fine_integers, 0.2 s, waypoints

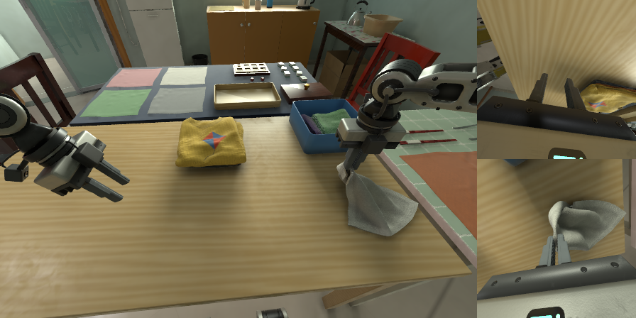R 415 -323 882, 0 -6 -100, -20 -98 6, 7. L 391 227 891, -1 -42 -91, 100 -2 -1, 35. Base. Head -6 46. Camera 120 -8 1233, 69 -7 -72, -10 -99 0
41531,-32279,88192,30663,-3065,44,694,39082,22715,89087,20012,19672,-4475,3475,0,0,0,-1013,7983

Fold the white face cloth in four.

41155,-32219,90967,30850,-2964,53,545,39085,22686,89070,20012,19668,-4482,3475,-11,-2,-3,-1020,7982
